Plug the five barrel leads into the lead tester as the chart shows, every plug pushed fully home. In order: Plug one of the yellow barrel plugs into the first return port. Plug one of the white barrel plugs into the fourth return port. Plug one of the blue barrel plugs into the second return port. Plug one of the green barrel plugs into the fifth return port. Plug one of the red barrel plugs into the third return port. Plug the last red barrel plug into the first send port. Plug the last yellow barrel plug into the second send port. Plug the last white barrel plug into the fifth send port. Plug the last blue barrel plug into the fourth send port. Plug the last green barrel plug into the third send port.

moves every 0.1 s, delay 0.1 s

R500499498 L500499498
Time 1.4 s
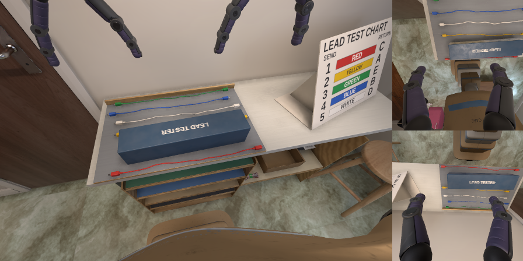C554 R526535318500600500402500479126t500426646i500574647e562472272 L451540316500600500598500521126t500575646i500426647e442481256

R500498498 L500498498
R500494498e497497503 L500494498e498494499
R500489499e497493505 L499489498e496487497
R499483499e497487505 L499483498e496481496
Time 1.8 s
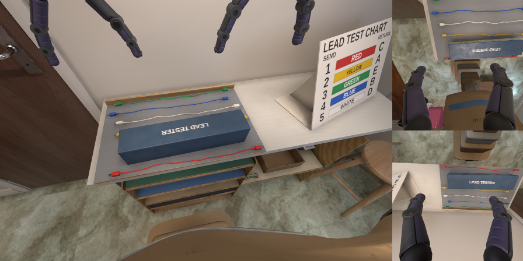C554 R526534318500600500402500479126t500426646i500574647e561472273 L451540316500600500598500521126t500575646i500426647e441480255

R499480498e497483504 L499480498e497479497
R500476498e495480502 L500475499e499477497
R500472498e491480500 L500472499e501477497
R500472499e489480499 L500471498e502478498
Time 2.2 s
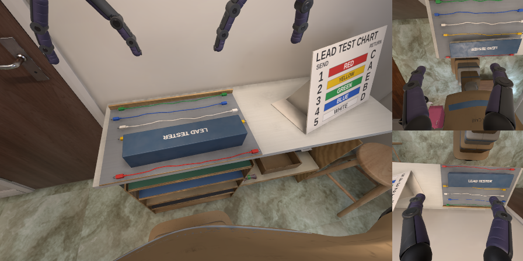C554 R526533319500600500402500479126t500426646i500574647e560473274 L451539317500600500598500521126t500575646i500426647e440479254

R499474499e493479500 L499474498e501479501
R500476499e496478500 L499476499e501480503
R500476498e497478501 L500477499e502481503
R500476498e497479501 L500476499e502481503
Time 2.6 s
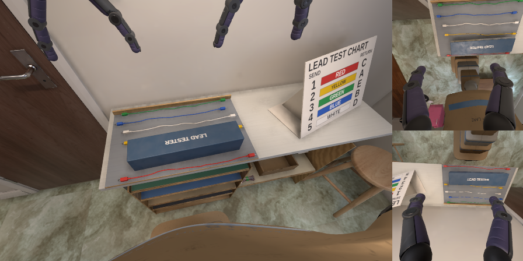C554 R526533320500600500402500479126t500426646i500574647e558473274 L451538317500600500598500521126t500575646i500426647e441479255

R500476498e498479501 L500476499e502480503
R500476499e498478501 L500475498e502480503
R500476498e497478501 L500476498e503480503
R500475498e497478501 L500475498e503480503
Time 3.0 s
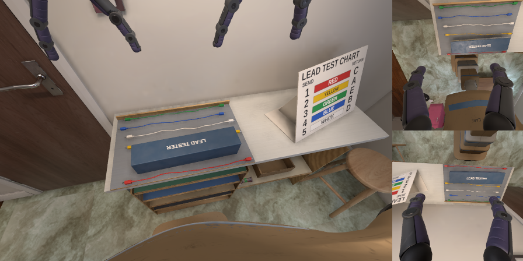C554 R526533320500600500402500479126t500426646i500574647e558473274 L451539318500600500598500521126t500575646i500426647e441480256

R500476498e498478501 L500476499e503480503
R500475499e496478500 L500474499e502480503
R500475499e496478500 L500475498e502480503
R499474498e496477500 L499474498e502479502
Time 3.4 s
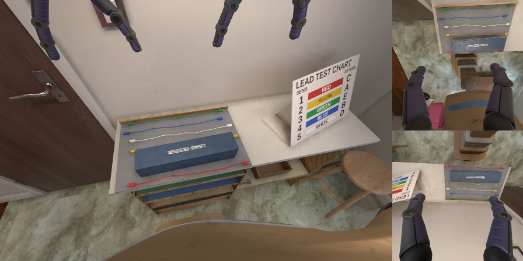C554 R526533321500600500402500479126t500426646i500574647e557473275 L451539319500600500598500521126t500575646i500426647e442481256

R499476498e499478502 L499476498e501480503
R500476498e497479501 L500476498e501479502
R500475498e498478501 L500476499e501478501
R500475498e497478501 L500475498500500500500e500478501
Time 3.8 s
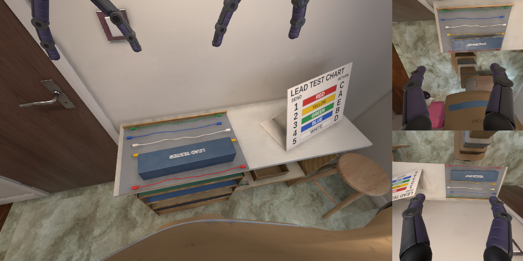C554 R525533321500600500402500479126t500426646i500574647e557474275 L451539319500600500598500521126t500575646i500426647e442481257

R500476498e498479502 L500475498e500479501
R500478498e499479502 L500477498e500479502
R500481499e502480504 L500480498e499480503
R500484499e504482506 L500484498e498482504
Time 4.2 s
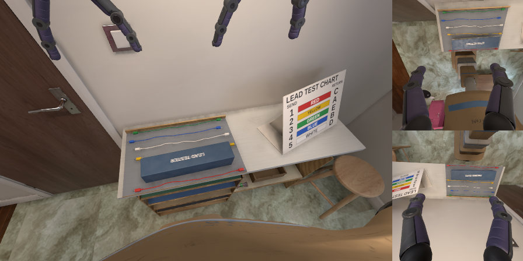C554 R525534321500600500402500479126t500426646i500574647e557474276 L451539319500600500598500521126t500575646i500426647e442481257

R500489498e502489505 L500490498e499489503
Re499496502 L499495498e500497502
L499498498
hold
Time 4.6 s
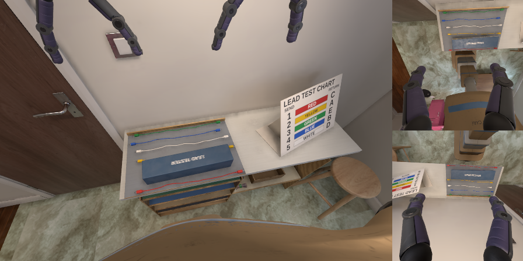C554 R525535321500600500402500479126t500426646i500574647e559474276 L451541319500600500598500521126t500575646i500426647e441481257

hold
hold
B500501494
B501504482
B502507468
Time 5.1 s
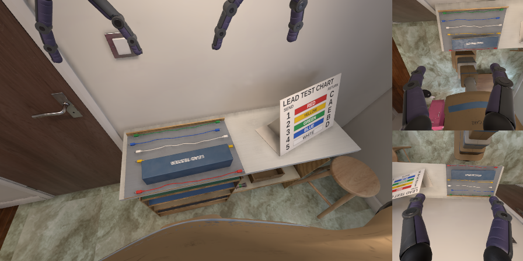C554 R525535321500600500402500479126t500426646i500574647e558474276 L451540319500600500598500521126t500575646i500426647e441481257

B503510455
B503512443
B504514433
B505515426
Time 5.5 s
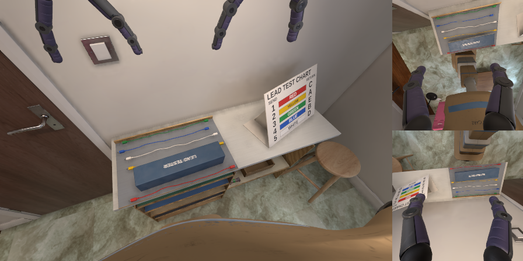C554 R525535321500600500402500479126t500426646i500574647e559474276 L451540319500600500598500521126t500575646i500426647e441481257

B505516424
B505516421
B505516424
R500499498 B505515427
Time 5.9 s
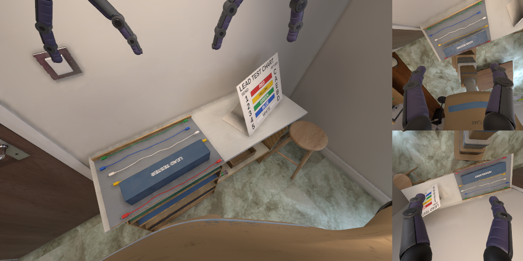C554 R525535321500600500402500479126t500426646i500574647e559474276 L451540319500600500598500521126t500575646i500426647e441481257

B504513436
B503511446
B502509459
B501506472
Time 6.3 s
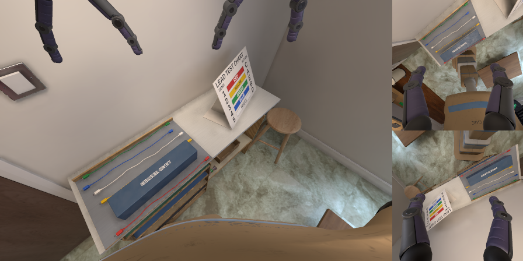C554 R525535321500600500402500479126t500426646i500574647e559474276 L451540319500600500598500521126t500575646i500426647e441481257

B501503486
hold
hold
hold
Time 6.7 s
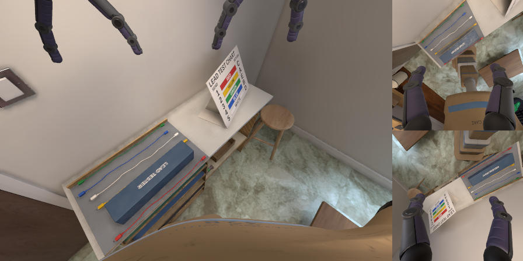C554 R525535321500600500402500479126t500426646i500574647e558474276 L451540319500600500598500521126t500575646i500426647e441481257

L500499498
hold
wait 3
R499503500
R498509503500499499500
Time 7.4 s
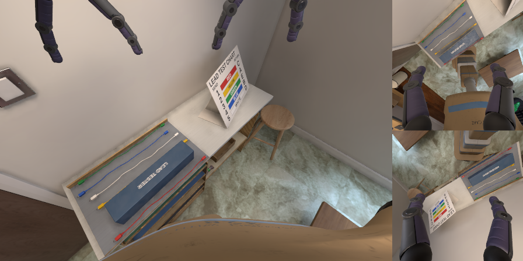C554 R525535322500600500402500479126t500426646i500574647e559474277 L451540319500600500598500521126t500575646i500426647e441481257

R496517508500498498500
R493525512501498497500
R489535515501497497500
R485543517501497498500
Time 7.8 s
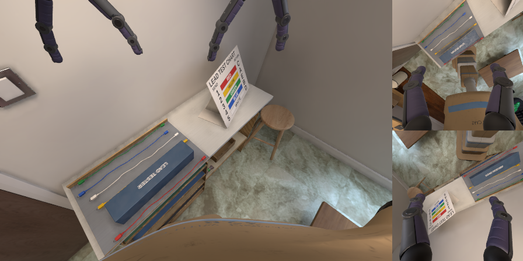C554 R523546327504600500403504476126t500426646i500574647e557479284 L451540319500600500598500521126t500575646i500426647e441481257

R479551517502496501500e495525530
R471559516503496504500e497530532
R463565511503497507500
R454570505502499511500
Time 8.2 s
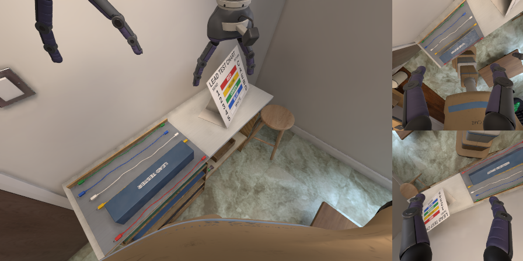C554 R511570334501600502404501471126t500426646i500574647e554491297 L451540319500600500598500521126t500575646i500426647e441481257

R447570497501502516500
R439570488500506521500
R433564480498511525500
R431554472495516528500
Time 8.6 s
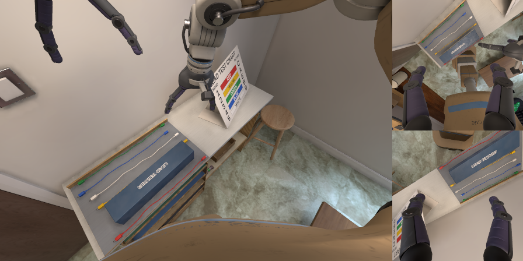C554 R486599330476597501405476479126t500426646i500574647e553513309 L451540319500600500598500521126t500575646i500426647e441481257

R431545467491522530500
R433535465487528531500
R440522469484533531500
R449514475480538530500e510573497
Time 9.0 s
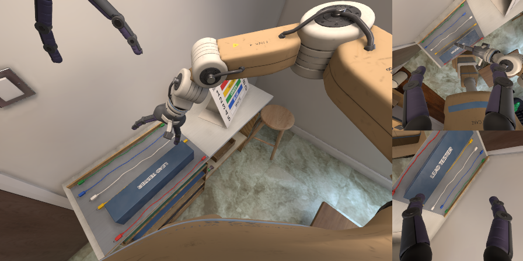C554 R459614317440580502422441519126t500425646i500574647e553540313 L451540319500600500598500521126t500575646i500426647e441481257

R461508482477541528500e511574490
R475507490475544526500
R489507498474544522500
R501511503473544519500
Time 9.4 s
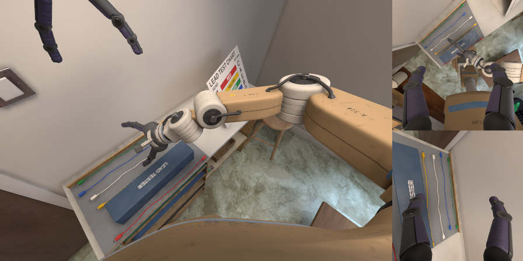C554 R446617313422560520473439575126t500425646i500574647e557567308 L451540319500600500598500521126t500575646i500426647e441481257

R512515505472543516500e512552471
R520520505473542512500e512548469
R525522504476539509500
R528523501478535507500
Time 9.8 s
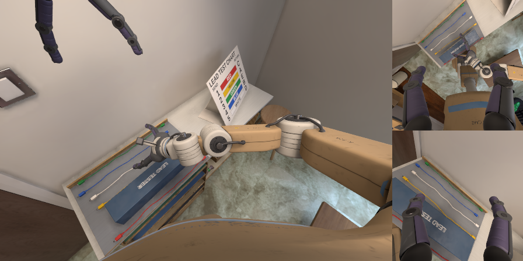C554 R453625316431559542531473591126t500425646i500574647e561586296 L451540319500600500598500521126t500575646i500426647e441481257

R529523499480531505500
R526521497484526503500
R522517496488521501500
R516512495491515500500
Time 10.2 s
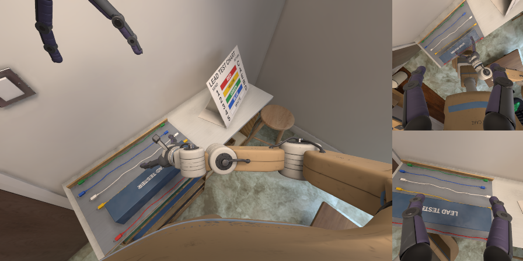C554 R464634316445567550565496576126t500425646i500574647e564595288 L451540319500600500598500521126t500575646i500426647e441481257

R510507496495508500500
R503502498498503500500
R501499499
hold
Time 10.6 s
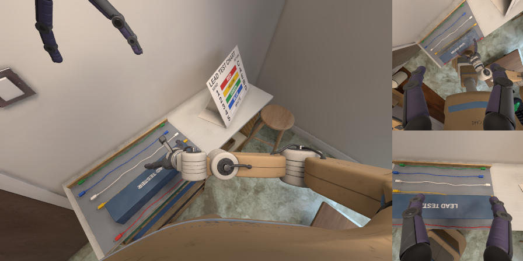C554 R467637315449570550570500571126t500425646i500574647e565597285 L451540319500600500598500521126t500575646i500426647e441481257

hold
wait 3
R499497498
hold
R500498498
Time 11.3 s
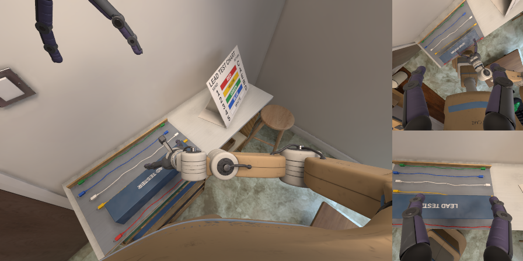C554 R467636315449570550570500571126t500425646i500574647e565597285 L451540319500600500598500521126t500575646i500426647e441481257

hold
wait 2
L500502500
L500508502500499499500
L501516506499498498500
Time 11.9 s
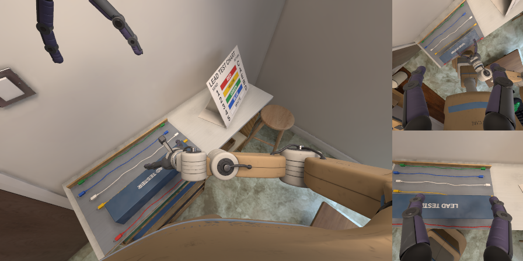C554 R467636315449570550570500571126t500425646i500574647e565597285 L451542320501600500598499521126t500575646i500426647e440482258

L502524509499496497500
L504531512499495496500e488514517
L506538513499494495500e484516519
L509544514500492493500e482521522
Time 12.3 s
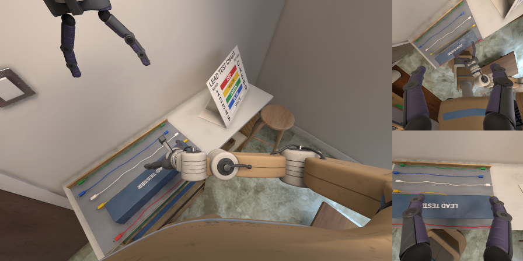C554 R467636315449570550570500571126t500425646i500574647e565597285 L452554325506600498596495528126t500575646i500426647e436487264

L513550516500490491500e478527525
L518556516500487488500e476533526
L522557516500484486500e474538525
L527559515500479483500e472544524
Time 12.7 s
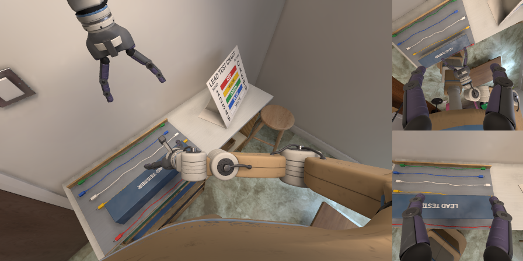C554 R467636315449570550570500571126t500425646i500574647e565597285 L460577332521598499588482544126t500575646i500426647e427500275

L531558513499475480500e470549522
L533557512498470478500e469555518
L532554513496465476500e468560513
L528551514493459473500e467565507
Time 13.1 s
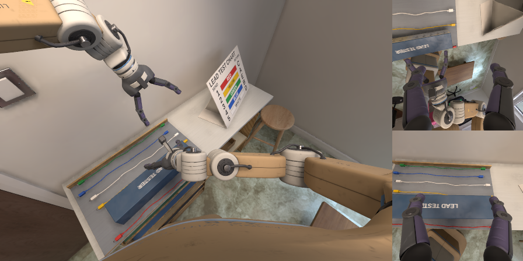C554 R467636315449570550570500571126t500425646i500574647e565597285 L473601338547588509555463575126t500575646i500426647e416521282

L521546515490454472500
L511544516487449471500
L502541516483444470500
L494538513478438467500
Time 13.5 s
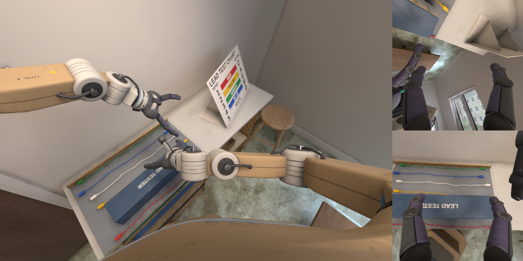C554 R467635315449570550570500571126t500425646i500574647e565597285 L479619346563569534479473594126t500574646i500426647e404547280

L490531508474436465500
L489523503472438463500
L490515500471441461500
L489508498471444461500
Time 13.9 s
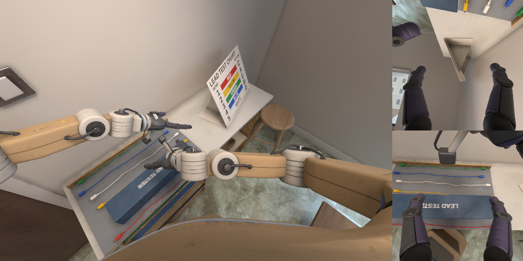C554 R467635315449570550570500571126t500425646i500574647e565597285 L475629349553558562415534540126t500574646i500426647e399571269

L485505497473446461500
L481504495475447461500
L475505492477449463500
L470506490479451464500
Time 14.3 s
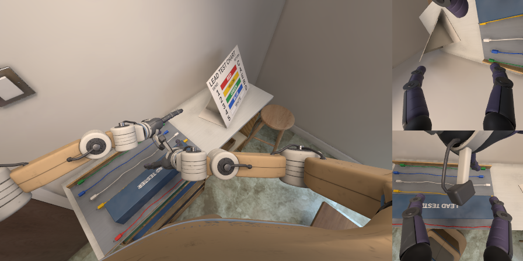C554 R467636315449570550570500571126t500425646i500574647e565597285 L466632348533560573448576461126t500574646i500426647e399585258

L466508488481452467500
L465510485484454470500e505520475
L464511483486456473500e504516477
L463511481488458476500e503514478
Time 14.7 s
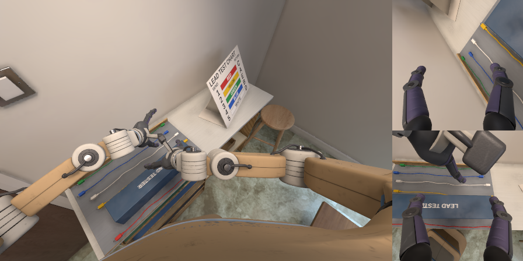C554 R467636315449570550570500571126t500425646i500574647e565597285 L451637342512568573521570431126t500575646i500426647e401595247

L465511480490462480500e504513480
L469510480491465483500e503510482
L472509480493469486500e503508485
L477507482495475489500e502506488
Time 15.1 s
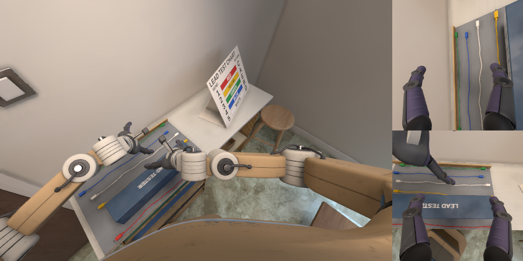C554 R467636315449570550570500571126t500425646i500574647e565597286 L436642334496576565569549447126t500574646i500426647e402600239

L481506484496479492500e502505490
L485504488497484494500e502503494
L491502492498490496500e501502497
L496500496499495498500
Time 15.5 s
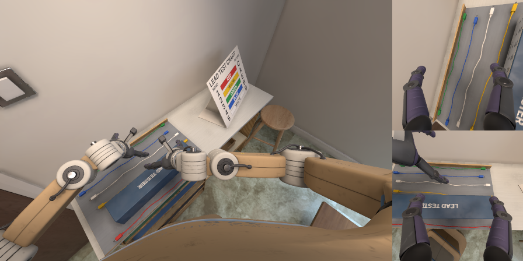C554 R467636315449570550570500571126t500425646i500574647e565597286 L430645328490579560584539463126t500575646i500426647e402602235

hold
hold
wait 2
L501498499
L502497498
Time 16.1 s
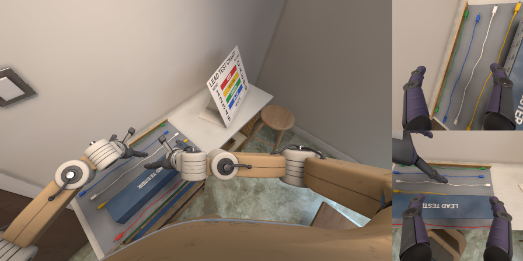C554 R467636315449570550570500571126t500425646i500574647e565597286 L429645328489580559585539464126t500575646i500426647e402602235

hold
hold
hold
hold
L501498499e510505496
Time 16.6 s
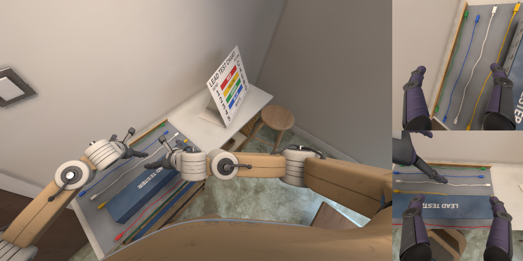C554 R467636315449570550570500571126t500425646i500574647e565597286 L429644328489580559585539464126t500574646i500426647e402602235

Le518509492
Le520510491
Le519509494
Rt500505500i500494500 L500499498500500501500t500495500i500506500e519507495
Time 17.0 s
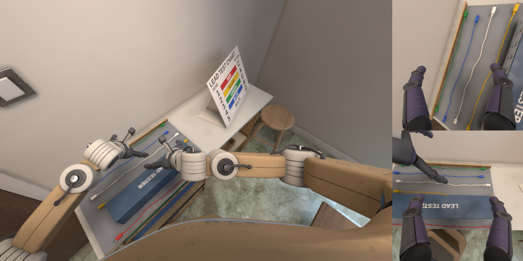C554 R467636315449570550570500571126t500425646i500574647e565597286 L430644328489580559585538464126t500574646i500426647e410606231

Rt500512500i500488500 L496500492498501501500t500488500i500512500e516506492
Rt500512500i500489500 L492502485495502501500t500488500i500511500
Rt500510500i500489500 L487504477492503500500t500490500i500511500
Rt500507500i500489500 L484505472490503500500t500493500i500511500
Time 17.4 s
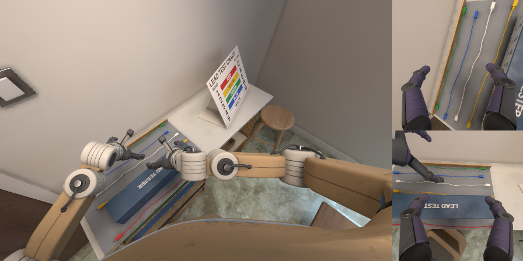C554 R467636315449570550570500571107t500438646i500562647e565597286 L427645324490583555584537460108t500562646i500438647e417609225

Rt500505500i500489500 L482506470488504500500t500495500i500511500
Rt500505500i500489500 L482506470488504500500t500495500i500511500
Rt500506500i500489500 L482506469488504500500t500494500i500511500
Rt500507500i500489500 L482506469488504500500t500493500i500511500
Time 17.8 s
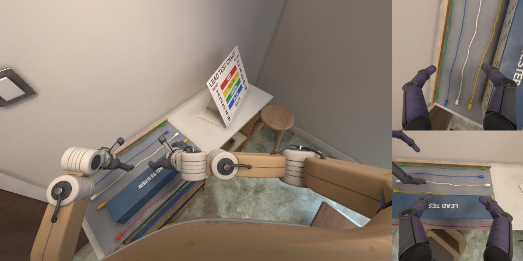C554 R467636315449570550570500571087t500445646i500549647e565597286 L420648311494591542582528450087t500555646i500451647e429611220

Rt500508500i500489500 L482506470488504500500t500492500i500511500
Rt500508500i500489500 L482506470488504500500t500492500i500512500
Rt500508500i500488500 L482506470488504500500t500492500i500512500
Rt500508500i500488500 L482506470488504500500t500492500i500512500
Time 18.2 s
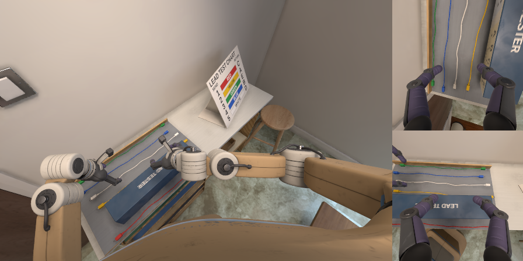C554 R467636315449570550570500571064t500455646i500536647e565597286 L412652298497596527579519441064t500545646i500465647e435611220

Rt500508500i500487500 L482506471488504500500t500492500i500513500
Rt500511500i500488500 L482507472488504500500t500489500i500512500
Rt500512500i500494500 L483512475489504500500t500488500i500506500
Rt500513499i500495499 L483517479490503500500t500487500i500505500
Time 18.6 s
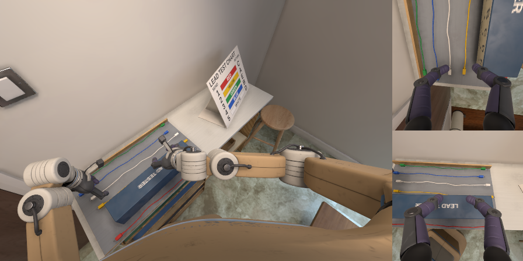C554 R467636315449570550570500571038t500467647i500521647e565597286 L405655286499599511575508434038t500533647i500479647e435611220

Rt500513499 L485523484493502500500t500487499
Rt500506498i500488496 L488526488495502500500t500494498i500512496
Rt500503500i500499500 L494526489496501500500t500495500i500501500
Rt500506498i500491497 L500522492498501501500i500498500
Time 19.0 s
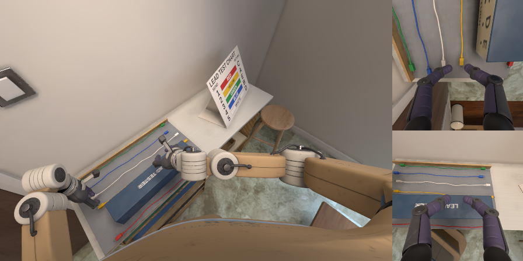C554 R467636315449570550570500571018t500479645i500514645e565597286 L399666280500600501573501431018t500520645i500486645e431611219

Rt500515495i500482492 L504516495
Rt500501500i500499500 L505509496
Rt500495503i500510504 L504503498500500500500
hold
